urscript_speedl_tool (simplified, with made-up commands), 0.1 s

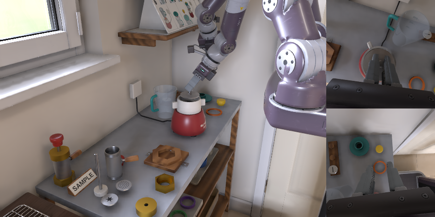R 222 299 1199, 29 86 42, 92 -14 -37, 30. L 100 381 1043, -53 82 21, 37 0 93, 12. Base. Camera 575, -1 41 91, 100 2 0

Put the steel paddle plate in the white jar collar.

right: speedl(in_tool([0.000, 0.000, 0.000, 0.00, 0.00, 0.00]), a=5)
right: rq_move(174)
left: speedl(in_tool([-0.018, -0.002, 0.028, 0.00, 0.00, 0.00]), a=5)
left: rq_move(255)
set_base([0.000, 0.000, 0.00])
